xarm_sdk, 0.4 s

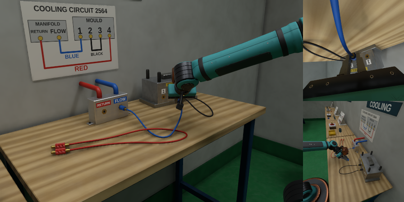R 577 -139 70, 34 -68 -65, 89 46 -1, 17. Camera 238 853 383, 41 -86 -29, -90 -43 -2
arm.set_servo_cartesian([576.9, -139.4, 70.1, -179.5, 49.6, 117.6])
arm.set_gripper_position(128)

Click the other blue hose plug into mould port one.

arm.set_servo_cartesian([615.9, -185.9, 65.6, -180.3, 49.8, 136.9])
arm.set_gripper_position(0)
